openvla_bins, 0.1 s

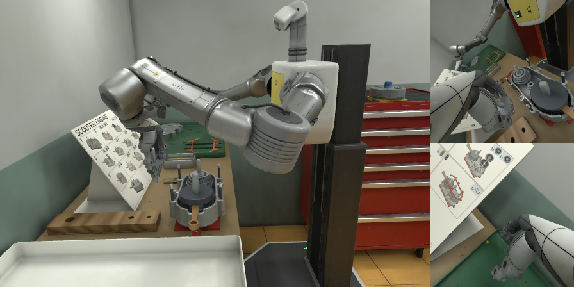R -362 -22 1371, 3 95 30, -96 12 -27, 68, tips 12 9 134, 25 93 136, 7 92 135, -11 43 71. L -165 53 808, 3 95 30, -15 30 -94, 39, tips 14 -23 134, 26 -77 135, 6 -78 135, -11 -47 60. Base. Camera 1243, -4 -95 -30

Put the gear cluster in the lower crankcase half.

128 128 128 128 128 128 166 128 128 128 128 128 128 128 128 128 128 128 128 134 125 132 128 142 132 59 128 128 128 128 128 128 128 128 128 128 128 128 128 128 128
